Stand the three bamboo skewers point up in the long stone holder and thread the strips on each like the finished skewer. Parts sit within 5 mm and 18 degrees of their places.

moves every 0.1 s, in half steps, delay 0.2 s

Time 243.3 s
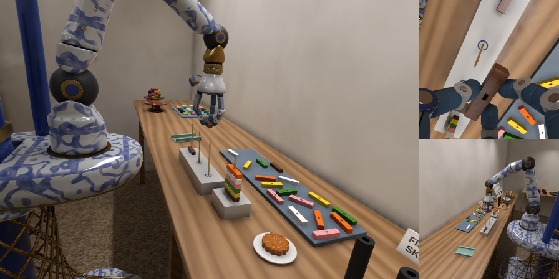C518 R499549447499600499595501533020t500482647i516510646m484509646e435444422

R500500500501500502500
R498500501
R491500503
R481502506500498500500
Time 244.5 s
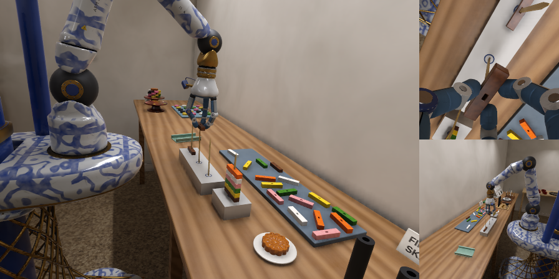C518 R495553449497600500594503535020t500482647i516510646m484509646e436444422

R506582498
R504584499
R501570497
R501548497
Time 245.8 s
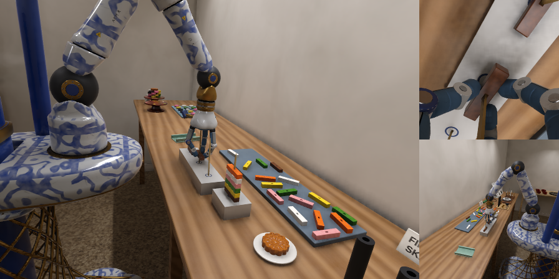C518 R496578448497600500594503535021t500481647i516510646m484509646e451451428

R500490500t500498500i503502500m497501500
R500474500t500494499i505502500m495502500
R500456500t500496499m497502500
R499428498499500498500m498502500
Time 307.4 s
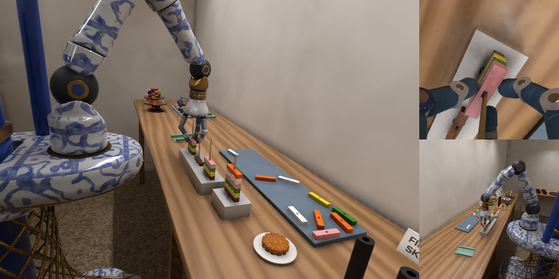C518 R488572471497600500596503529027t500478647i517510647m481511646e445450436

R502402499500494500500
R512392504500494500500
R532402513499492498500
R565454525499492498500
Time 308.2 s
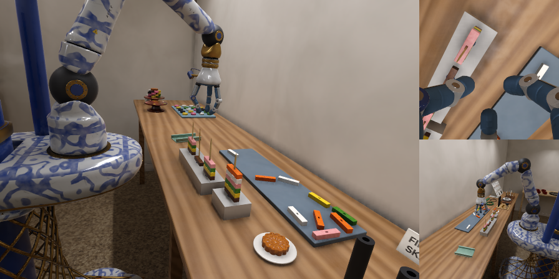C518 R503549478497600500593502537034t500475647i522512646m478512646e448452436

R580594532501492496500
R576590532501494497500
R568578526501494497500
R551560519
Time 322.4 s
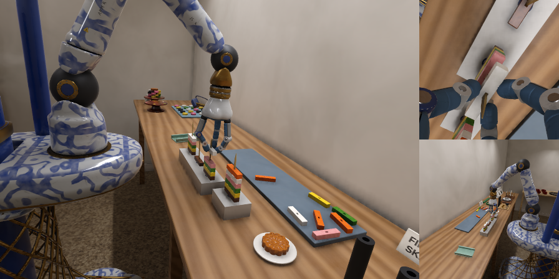C518 R505568424496600499594504534019t500482646i515508645m485508646e448448418

R500506500
hold
hold
R500500500i499499500m501498500
R500502500t500501500m500499500
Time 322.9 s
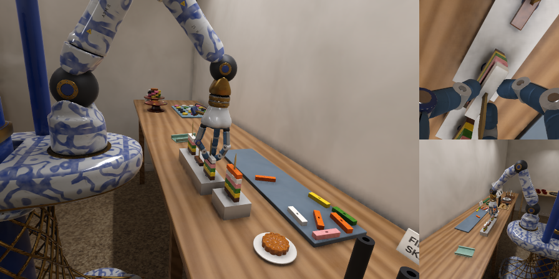C518 R505569424496600499594504534019t500482646i515508645m485508646e450449418

Rt500499500i501500500m499500500
R500502500t500498500i501501500m499501500
R500498500t500498500i502501500m498501500
R500490500t500498500i503501500m497501500
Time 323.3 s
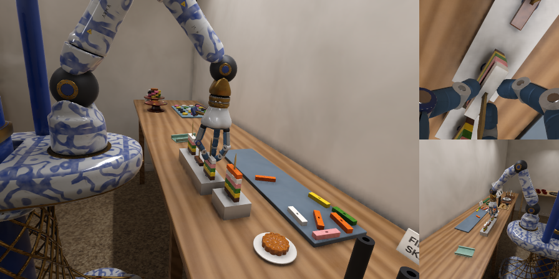C518 R505570424496600499594504534021t500480647i516509646m485509646e450449418

R499474498t500496500i504502500m496502500
R499454498m496502500
R500424500499498498500t500497500
R504402507499494498500i502502501m498502501
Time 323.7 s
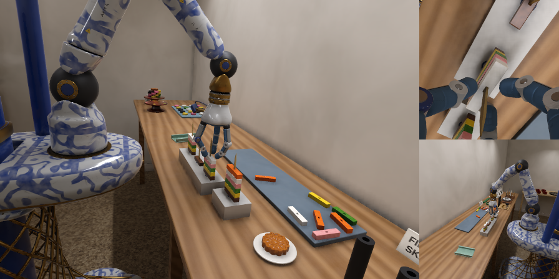C518 R505564424496600499594504534029t500477647i519511646m481511646e446448418

R524412534501492497500
R551440565502492499500
R571472588500492500500m499500500
R577494599499494498500m499500500
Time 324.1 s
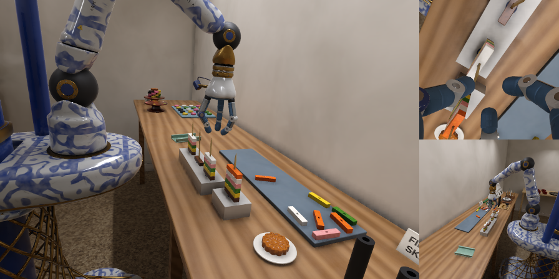C518 R510547431498600500592502539033t500475647i521512646m479512647e441445419

R574502598501494497500
R567502589503494497500
R552502567
R533500544501498497500
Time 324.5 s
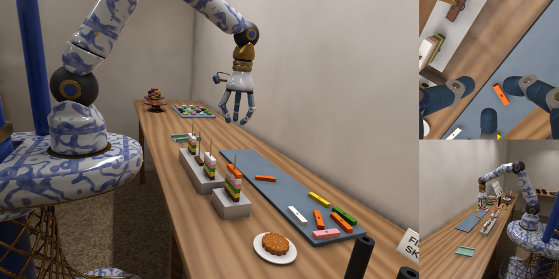C518 R526546451499600500590501543033t500475647i521512647m478512647e455453426

R518500522501498497500
hold
hold
hold
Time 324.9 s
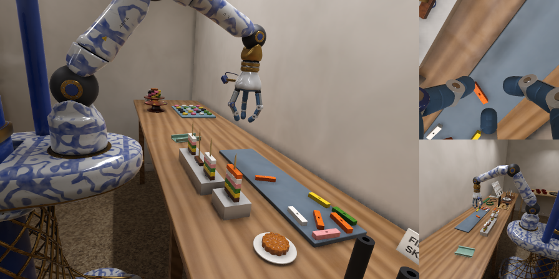C518 R530546457500600500590500544033t500475647i521512647m478512647e459456429

hold
B500496500
B500488500
B500478500
B500470500
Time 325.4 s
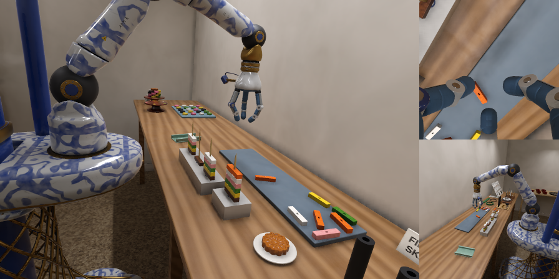C518 R531546456500600500590500544033t500475647i521512647m478512647e459456427

B500463500
B500456500
B500451500
B500446500
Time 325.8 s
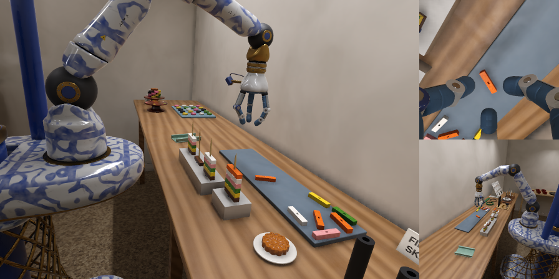C518 R535546443500600500590500544033t500475647i521512647m478512647e464456412

B500443500
B500441500
B500440500
B500440500
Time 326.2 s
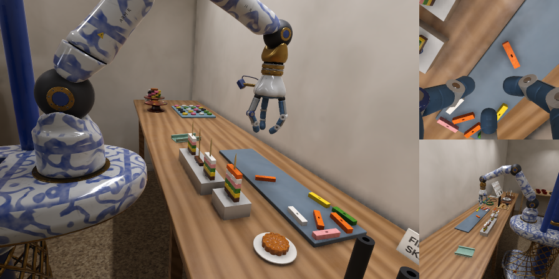C518 R544546417500600500590500544033t500475647i521512647m478512647e472456389

B500443500
B501446500
B501450500
B500456500
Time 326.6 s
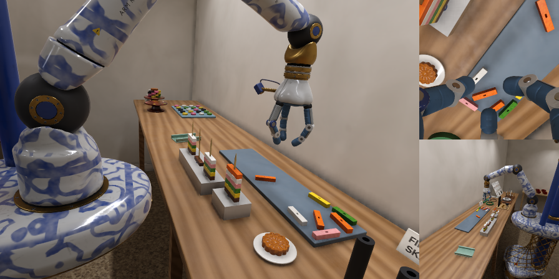C518 R552546396500600500590500544033t500475647i521512647m478512647e481456366

B500463500
B500471500
B500479500
B500487500
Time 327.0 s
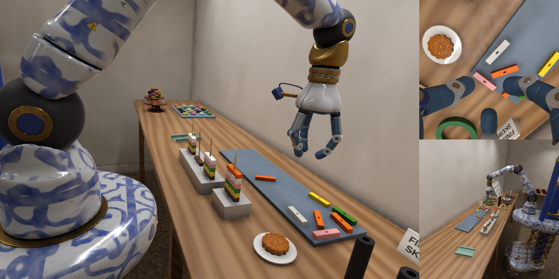C518 R558546378500600501590500544033t500475647i521512647m478512647e486456350

hold
hold
hold
hold
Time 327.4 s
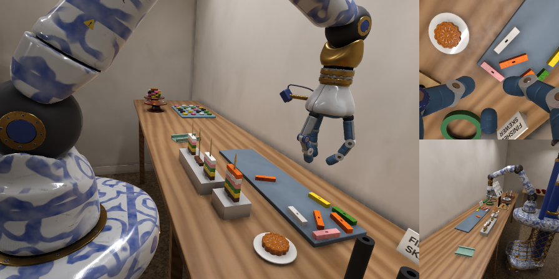C518 R559546375500600500590500544033t500475647i521512647m478512647e487456347

hold
hold
R508510510
R518524523
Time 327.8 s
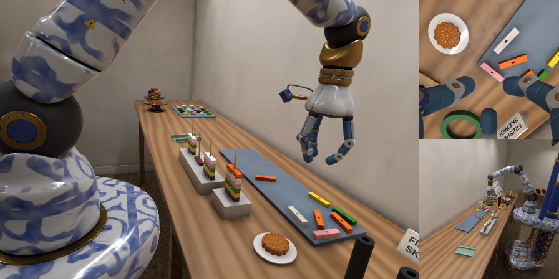C518 R559546375500600500590500544033t500475647i521512647m478512647e487456347

R535542541
R543556553
R550566561501500497500
R554570568
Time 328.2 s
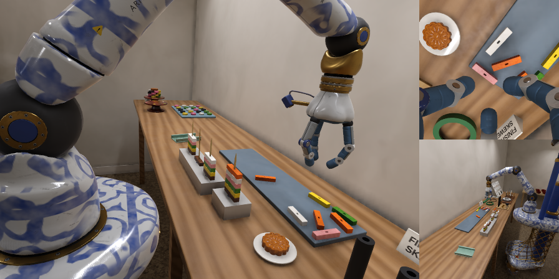C518 R564552381499600500590500544033t500475647i521512647m478512647e496464352

R557572570
R555572570501500497500
R551566565
R544556557
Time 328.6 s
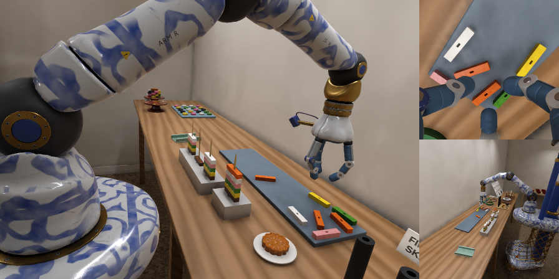C518 R577570398500600500590500544033t500475647i521512647m478512647e508483362

R535542541503500495500
R523528526
R511512513501500497500
hold
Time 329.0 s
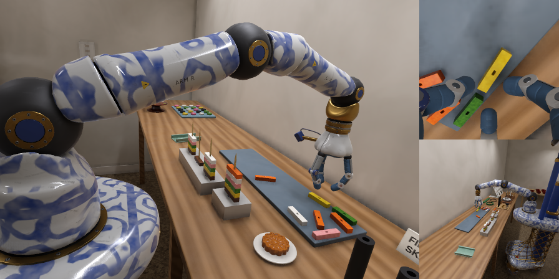C518 R584579406501600501590499544033t500475647i521512647m478512647e513501368

hold
hold
R500512500500500500500
R498524501
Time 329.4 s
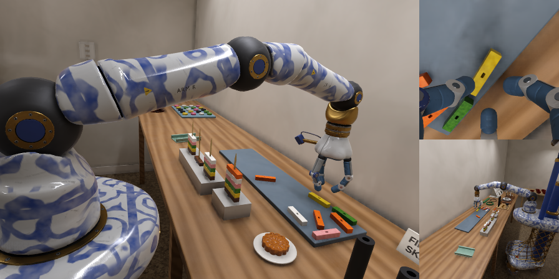C518 R585580408502600501590498544033t500475647i521512647m478512647e513502368

R497532499
R497536499
R499532498
R500524500
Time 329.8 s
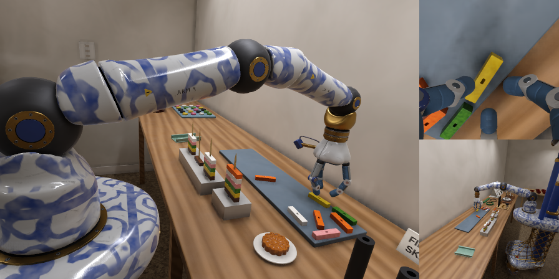C518 R585585408502600501590498544033t500475647i521512647m478512647e514504369

R500512500
hold
hold
hold
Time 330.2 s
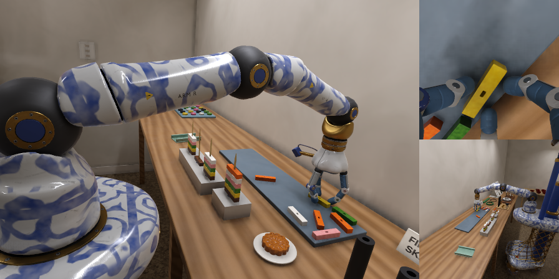C518 R584590408502600501590498544033t500475647i521512647m478512647e514506369

R500500500499500503500t500505500i496497500m505497500
hold
R500500500500500500500t500505500i496497500m505497500
Rt500502499i498499499m502499499
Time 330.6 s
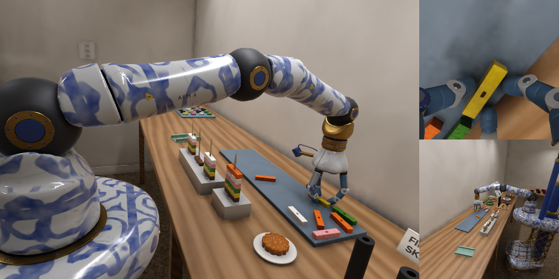C518 R584590408501600500590499544027t500479647i519511647m481511647e515508369

Rt500504499i495498498m505497498
hold
R500486500
R496464501t500504499i498497500
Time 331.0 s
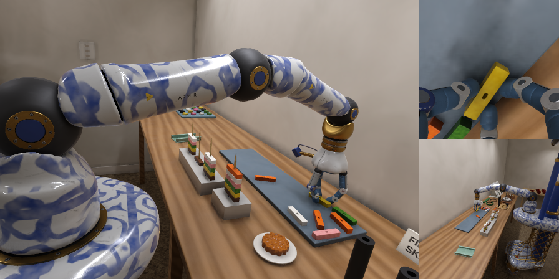C518 R584590407501600500590499544020t500481647i515510646m485509646e514507369

R476446510500502500500i499497499
R446436526
R418432540501504502500
R403432545499504503500i498498499m503498499
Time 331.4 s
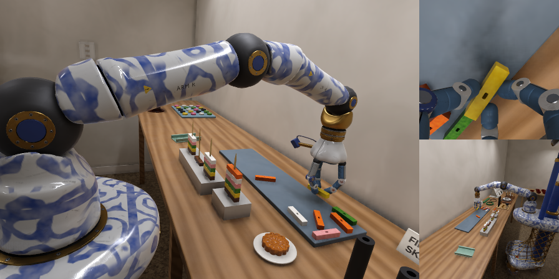C518 R579580410501600501590499543019t500481647i515509646m486509646e510495370

R396434547499504503500
R394436550499504503500
R394436550499504503500
R396436549499506503500
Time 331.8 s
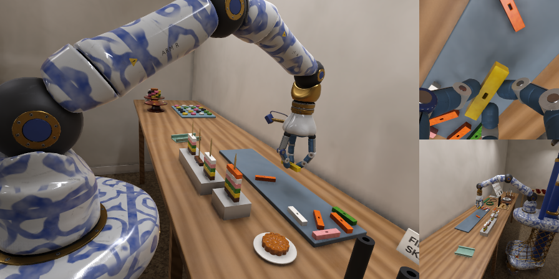C518 R557565420501600500592499540018t500482647i515509646m486509646e496476372

R394440550
R391446553499504504500
R387460554499504504500
R385474555499504503500m501497499
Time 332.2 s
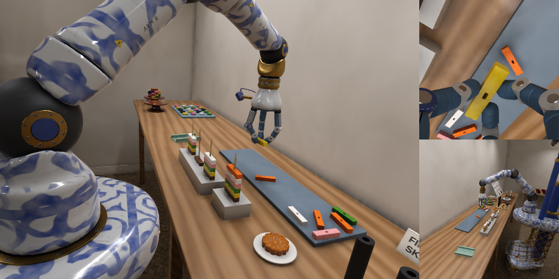C518 R534552431500600500593500537018t500482647i515509646m487509646e482464373

R387486554499504503500
R393496552499504503500
R411500542499504503500
R436502530
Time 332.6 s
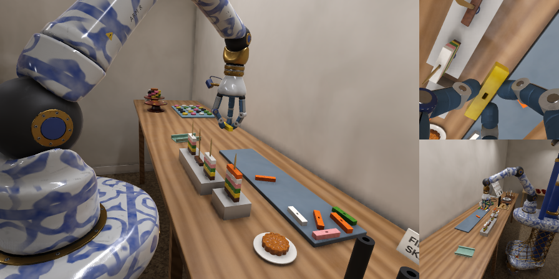C518 R510549443499600499594502534018t500481647i515509646m486509646e471460376

R464500518501502502500
R485500507
hold
hold
